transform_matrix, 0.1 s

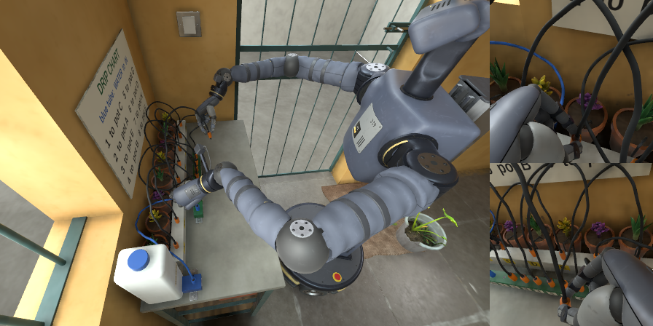R 653 -72 165, -33 63 -71, 94 26 -21, 2, tips 15 35 124, 17 58 126, 7 45 62, -10 43 56, -22 42 51. L 696 199 104, 50 -37 -78, -61 -80 -1, 0, tips 12 -36 123, 16 -58 125, 6 -45 62, -10 -43 56, -22 -42 50. Base. Camera 445 585 751, 5 -66 -75, -99 -14 6
right matrix: -0.051 0.944 -0.326 0.653 0.734 0.257 0.629 -0.072 0.678 -0.207 -0.706 0.165; gripper: 0.002; thumb: 0.015 0.035 0.124; index: 0.017 0.058 0.126; middle: 0.007 0.045 0.062; ring: -0.010 0.043 0.056; little: -0.022 0.042 0.051
left matrix: 0.622 -0.606 0.496 0.696 -0.479 -0.795 -0.371 0.199 0.620 -0.007 -0.785 0.104; gripper: 0.000; thumb: 0.012 -0.036 0.123; index: 0.016 -0.058 0.125; middle: 0.006 -0.045 0.062; ring: -0.010 -0.043 0.056; little: -0.022 -0.042 0.050
base: 0.000 0.000 0.000

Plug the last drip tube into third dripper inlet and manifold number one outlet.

right matrix: -0.051 0.945 -0.324 0.654 0.734 0.256 0.630 -0.070 0.678 -0.205 -0.706 0.164; gripper: 0.000; thumb: 0.016 0.048 0.120; index: 0.019 0.043 0.120; ring: -0.011 0.043 0.056; little: -0.021 0.041 0.051
left matrix: 0.620 -0.606 0.498 0.698 -0.480 -0.795 -0.370 0.200 0.620 -0.010 -0.784 0.101; thumb: 0.017 -0.056 0.116; index: 0.020 -0.037 0.116; middle: 0.006 -0.045 0.063; ring: -0.010 -0.044 0.056; little: -0.021 -0.041 0.051
